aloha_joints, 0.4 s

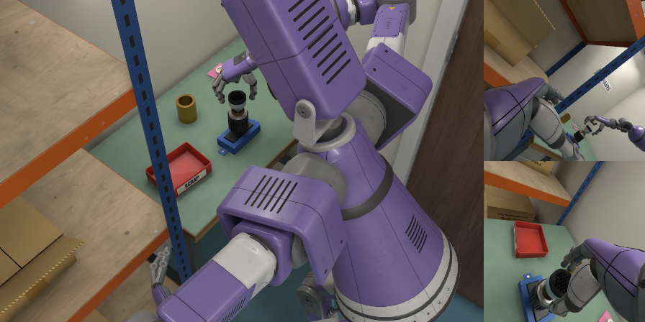R joints 138 84 -124 125 78 -43 13, 432 -268 166, 0 0 -100, 85 53 0, 64, tips 15 7 125, 24 87 125, 6 87 126, -10 40 67. L joints 8 113 -66 128 50 76 77, 230 243 230, 4 -100 -3, -100 -4 -8, 96, tips 15 12 123, 21 -106 124, 4 -106 125, -13 -107 122. Torso joints 443. Base. Camera -139 626 1170, 34 -54 -77, -86 -50 -3
[0.142, 1.970, -1.153, 2.238, 0.871, 1.331, 1.340, 1.00, 0.015, 0.012, 0.123, 0.021, -0.106, 0.124, 0.004, -0.106, 0.125, -0.013, -0.107, 0.122, 2.404, 1.464, -2.165, 2.190, 1.355, -0.759, 0.225, 0.67, 0.015, 0.007, 0.125, 0.024, 0.087, 0.125, 0.006, 0.087, 0.126, -0.010, 0.040, 0.067, 0.443, 0.000, 0.000, 0.000]

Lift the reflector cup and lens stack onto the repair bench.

[0.142, 1.970, -1.152, 2.238, 0.871, 1.330, 1.340, 1.00, 0.015, 0.012, 0.123, 0.021, -0.106, 0.124, 0.004, -0.106, 0.125, -0.013, -0.107, 0.122, 2.368, 1.457, -2.177, 2.182, 1.315, -0.719, 0.241, 0.67, 0.015, 0.007, 0.125, 0.024, 0.087, 0.125, 0.006, 0.087, 0.126, -0.010, 0.040, 0.066, 0.443, 0.000, 0.000, 0.000]
